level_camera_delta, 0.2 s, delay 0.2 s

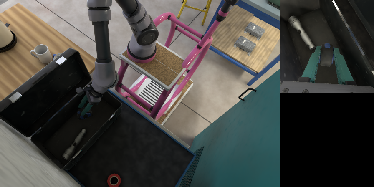R -205 923 370, -50 82 -27, -39 6 92, 32. Camera 2014, 7 89 45, 100 -8 0

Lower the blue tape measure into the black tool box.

R500415499480490484494
